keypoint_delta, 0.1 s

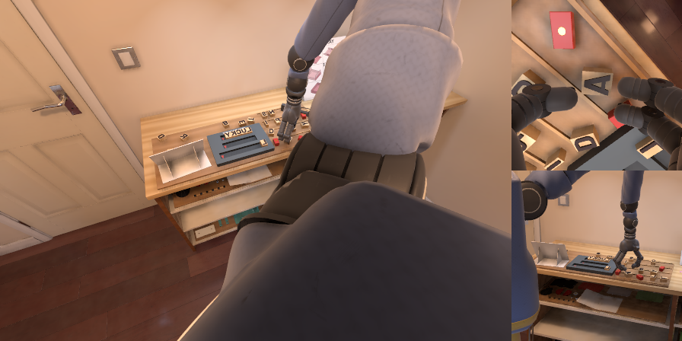R 154 654 740, 0 100 1, -46 1 -89, 37, tips 0 -31 159, 15 29 160, -15 29 161. Base. Head -59 51. Camera 707, 0 78 63, 100 0 0

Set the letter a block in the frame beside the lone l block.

R500503499498499496501499505t500500500i500500500m500499500 B500500500 E501500
